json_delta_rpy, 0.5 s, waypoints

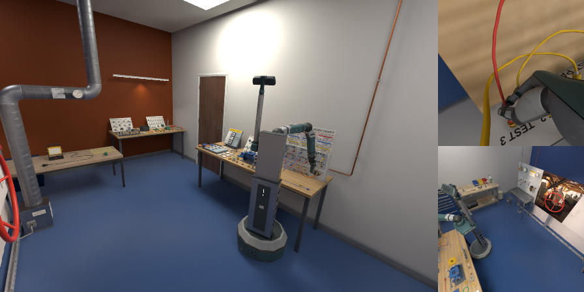R 444 -427 868, 26 -80 -54, 15 58 -80, 0, tips 21 38 124, 20 52 126, 6 45 62. Base. Camera -1796 -440 1711, 82 50 -28, 53 -85 5

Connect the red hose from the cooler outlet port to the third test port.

{"arm": {"position": {"x": -6.8, "y": 1.2, "z": 1.0}, "rotation": {"roll": -0.8, "pitch": -0.5, "yaw": 0.6}, "grip": 0.11, "thumb": {"thumb_x": -7.9, "thumb_y": -9.8, "thumb_z": 0.3}, "index": {"index_x": -5.0, "index_y": 14.3, "index_z": -0.6}, "middle": {"middle_x": 0.0, "middle_y": -1.1, "middle_z": 13.3}}, "base": {"forward": 0.4, "left": 0.0, "turn_left": 0.1}}
